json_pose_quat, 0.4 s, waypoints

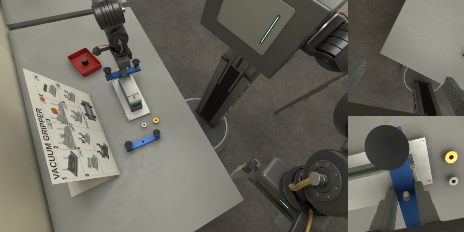R 440 -301 132, 0 0 -100, -28 -96 0, 25. L 533 342 434, 0 0 -100, 0 -100 0, 110. Base. Camera 714 206 840, -38 -25 -89, -73 67 12
{"right": {"position": [0.440, -0.301, 0.132], "rotation": [0.001, 0.990, -0.140, -0.001], "gripper": 0.025}, "left": {"position": [0.533, 0.342, 0.434], "rotation": [0.000, 1.000, 0.000, 0.000], "gripper": 0.110}, "base": [0.000, 0.000, 0.000]}

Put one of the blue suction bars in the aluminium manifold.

{"right": {"position": [0.441, -0.302, 0.121], "gripper": 0.015}}
